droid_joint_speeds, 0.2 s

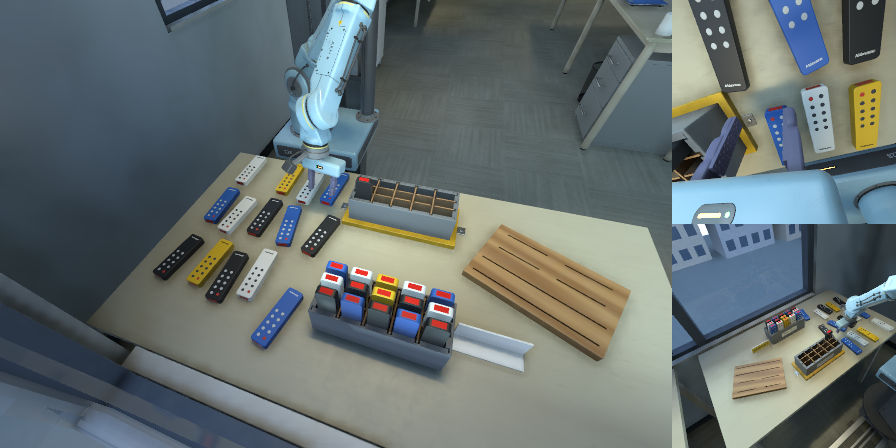R joints -72 36 -57 125 -125 -35 -2, 453 178 88, 22 -7 -97, -10 -99 5, 50. Torso joints 466. Base. Camera 999 465 624, -61 -26 -75, -33 94 -5

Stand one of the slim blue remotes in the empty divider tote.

[0.32, 0.06, 0.20, -0.15, 0.03, -0.86, 0.29, 0.31, 0.000, 0.000, 0.000, 0.00]
